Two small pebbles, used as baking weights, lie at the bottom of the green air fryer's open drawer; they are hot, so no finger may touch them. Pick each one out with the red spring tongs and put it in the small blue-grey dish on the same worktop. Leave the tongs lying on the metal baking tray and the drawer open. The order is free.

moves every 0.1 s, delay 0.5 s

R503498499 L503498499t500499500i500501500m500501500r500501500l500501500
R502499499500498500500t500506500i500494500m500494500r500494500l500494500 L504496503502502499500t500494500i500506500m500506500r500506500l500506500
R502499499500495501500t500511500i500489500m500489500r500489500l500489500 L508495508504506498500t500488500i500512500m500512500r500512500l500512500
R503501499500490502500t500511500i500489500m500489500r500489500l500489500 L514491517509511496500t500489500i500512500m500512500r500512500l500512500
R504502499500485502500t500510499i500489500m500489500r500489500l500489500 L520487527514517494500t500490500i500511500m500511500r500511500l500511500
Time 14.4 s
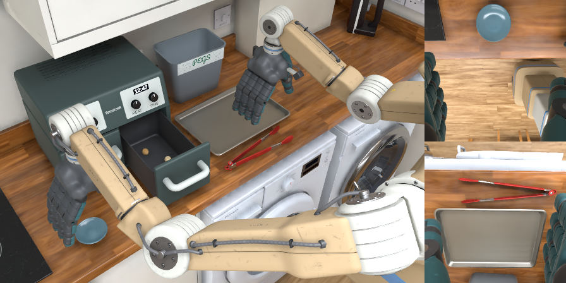C543 R547720531501600500422500437157t500404681i543593684m514593684r486593684l457593684e609682482 L431720424500600500578500563156t500597680i543407683m514407683r486407683l457407683e490678368

R504503498500480503500t500509499i500489500m500489500r500489500l500489500 L526482533519522493500t500490499i500511500m500511500r500511500l500511500
R504503497500478504500t500509499i500490499m500490499r500490499l500490499 L530478537522525492500t500490500i500511500m500511500r500511500l500511500
R504504497500477503500t500510499i500490499m500490499r500490499l500490499 L534476536524526492500t500490500i500511500m500511500r500511500l500511500
R503504497501476503500t500510500i500489500m500489500r500489500l500489500 L537476534525525492500t500490500i500511500m500511500r500511500l500511500
R503503497501476504500t500511500i500488500m500488500r500488500l500488500 L539479530526523490500t500490500i500511500m500511500r500511500l500511500
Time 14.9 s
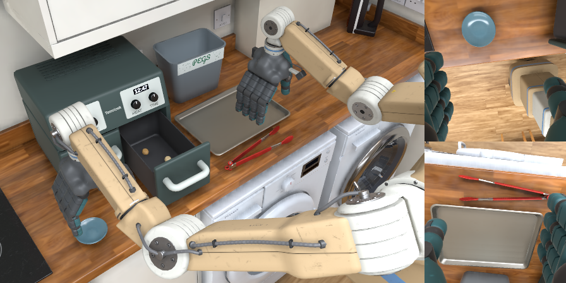C543 R548721531499600500430499429142t500414681i543582684m514582684r486582684l457582684e610683482 L435718430505599509585491552141t500586681i543419684m514419684r486419684l457419684e489678367

R504502497501477504500t500511500i500488500m500488500r500488500l500488500 L541480527527522489500t500490500i500511500m500511500r500511500l500511500
R504503497502477503500t500511500i500488500m500488500r500488500l500488500 L542478523528521489500t500490500i500511500m500511500r500511500l500511500
R504503497502477504500t500511500i500488500m500488500r500488500l500488500 L541475520529519489500t500490500i500511500m500511500r500511500l500511500
R504503496502477504500t500511500i500488500m500488500r500488500l500488500 L536471516531516489500t500490500i500512500m500512500r500512500l500512500
R505503497502476504500t500511500i500495500m500495500r500495500l500495500 L533466513533514489500t500490500i500512500m500512500r500512500l500512500
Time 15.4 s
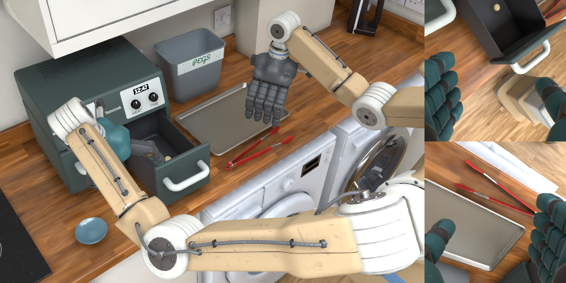C543 R548724530493600498468496405112t500427681i543565684m514565684r486565684l457565684e613687481 L453707450530586541595467499111t500573681i543435684m514435684r486435684l457435684e489677367

R504502497503476504500t500511500i500495500m500495500r500495500l500495500 L527462509533511489500t500490500i500512500m500512500r500512500l500512500
R504502497503477503500t500500499i500499500m500499500r500499500l500499500 L522459506534508488500t500489500i500505500m500505500r500505500l500505500
R504502496503478503500t500504500i500496500m500496500r500496500l500496500 L516459502533505488500t500489499i500506499m500506499r500506499l500506499
R504502496503480503500i500498500m500498500r500498500l500498500 L510461499530503489500t500489499
R504502497502485503500t500505500i500498500m500498500r500498500l500498500 L505468498524501491500t500500499i500501500m500501500r500501500l500501500
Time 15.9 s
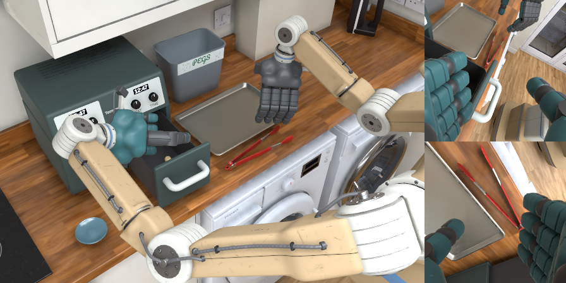C543 R550726528487599497512499401080t500442681i543547684m514547684r486547684l457547684e617691481 L473693462563548561578467447081t500560681i543452684m514452684r486452684l457452684e491682365

R503500498502490502500t500505500 L503478498517500494500t500495499i500504500m500504500r500504500l500504500
R503499499501494501500t500501500 L502487498509500496500t500497500i500501500m500501500r500501500l500501500
Rt500507499i500496499m500496499r500496499l500496499 L502494499503500498500t500495500
Rt500503500i500499500m500499500r500499500l500499500 Lt500495500
Rt500505500i500499500m500499500r500499500l500499500 Lt500499500
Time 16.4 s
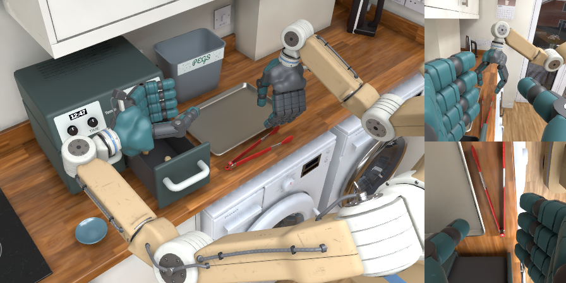C543 R551728527483598496549505413071t500448681i543544684m514544684r486544684l457544684e621695480 L482673464575501566566491426059t500547681i543462683m514462683r486462683l457462683e494687364

Rt500501500i500502500m500502500r500502500l500502500 Lt500493499i500503500m500503500r500503500l500503500
Ri500501500m500501500r500501500l500501500 Lt500498500i500500501m500500501r500500501l500500501
Rt500499500 L503498499t500496500i500501500m500501500r500501500l500501500
R503498499 L505497499t500500501i500499500m500499500r500499500l500499500
R503497499 L505496499
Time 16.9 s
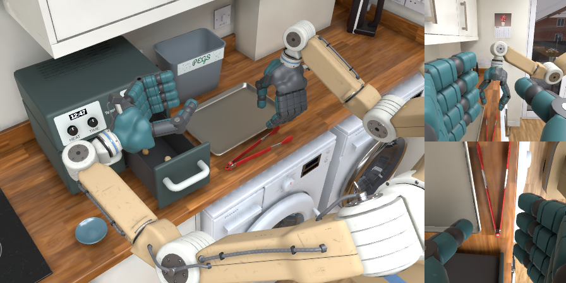C543 R551729527482598496558508419063t500453680i543542683m514542683r486542683l457542683e622696479 L482667464575485565566499425053t500543680i543464683m514464683r486464683l457464683e495688365

Li500499500m500499500r500499500l500499500
R502498499
L502498499
hold
R502500499 L503499499
R502506499e497503502 L503505499e500503508
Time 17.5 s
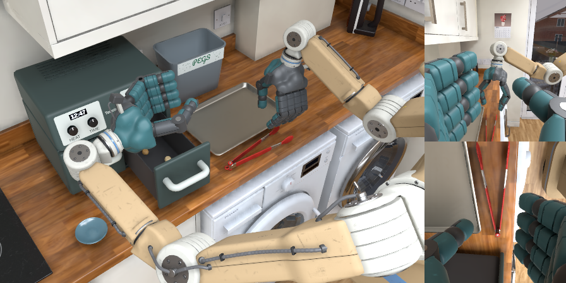C543 R551728527482598496558508419063t500454680i543543683m514543683r486543683l457543683e622696479 L483667464575485565566499425049t500540680i543464684m514464684r486464684l457464684e495688364

R502513499e497511503 L502513499e499512508
R502521500e497517502 L502521500e500518508
R501525500e497519501 L502524500e500519509
R502524500e497518501 L502524500e500518508
R502519499e497517502 L502519499e500517508
R502517499e497516503 L503517499e499517507
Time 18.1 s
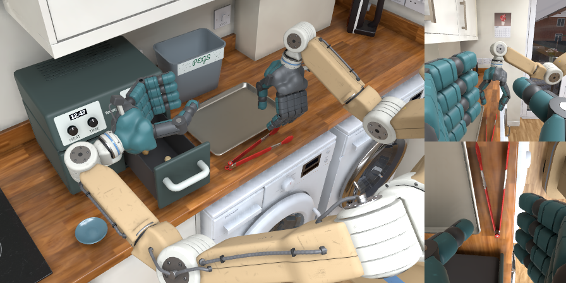C543 R552731526482598496558508419063t500454680i543543683m514543683r486543683l457543683e622697479 L483669464575486565566499425050t500540681i543464684m514464684r486464684l457464684e495689364

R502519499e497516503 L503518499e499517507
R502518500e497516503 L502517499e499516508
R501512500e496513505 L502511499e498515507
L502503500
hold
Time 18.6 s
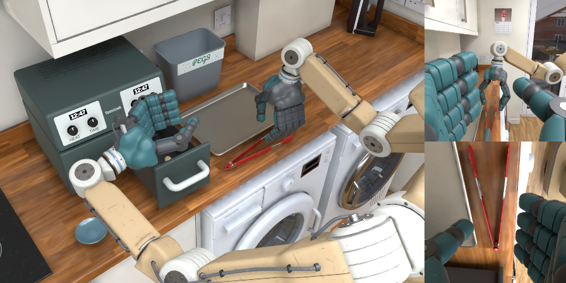C543 R552744526482598496558507419063t500454680i543543683m514543683r486543683l457543683e622709479 L483682464575485565566499425050t500540681i543464684m514464684r486464684l457464684e495702364

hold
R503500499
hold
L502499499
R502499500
